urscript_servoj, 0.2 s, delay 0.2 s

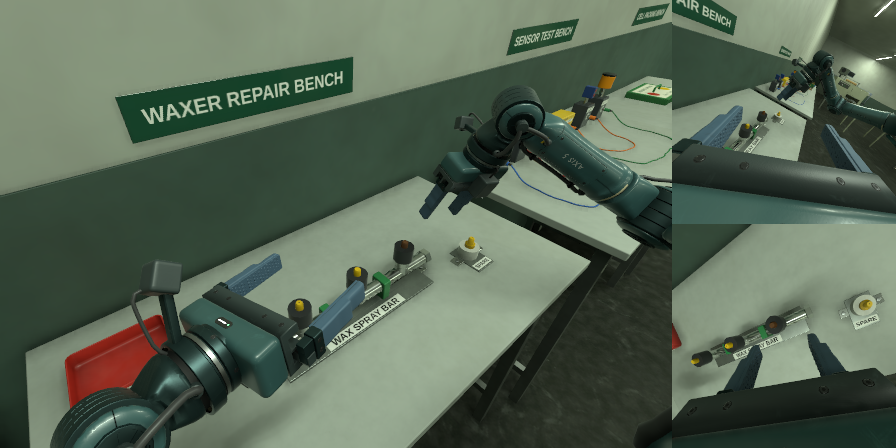R joints 66 35 -45 100 -117 102 55, 538 -168 1060, 33 16 -93, -8 -98 -19, 64. L joints 18 30 9 122 -80 72 -24, 433 163 1148, 37 -93 -7, -91 -38 20, 110. Torso joints 420. Base. Camera 193 275 1419, 68 -42 -60, -53 -85 -1
servoj([1.1547, 0.6036, -0.7934, 1.7367, -2.0375, 1.7878, 0.9650]) # right
rq_move(106) # right
servoj([0.3057, 0.5282, 0.1656, 2.1213, -1.3878, 1.2484, -0.4129]) # left
rq_move(0) # left
set_torso([0.420])
set_base([0.000, 0.000, 0.0000])

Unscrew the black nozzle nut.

servoj([1.3517, 0.3686, -1.0932, 1.2318, -1.9245, 1.8087, 1.1254]) # right
servoj([0.3074, 0.5288, 0.1659, 2.1215, -1.3866, 1.2490, -0.4112]) # left
